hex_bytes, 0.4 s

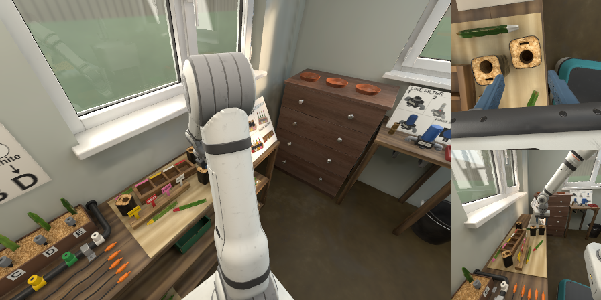R -59 582 571, 16 97 20, 74 2 -67, 64. Camera 730, 0 64 77, 100 0 0

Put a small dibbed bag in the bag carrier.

8CD8129018048287A56A8
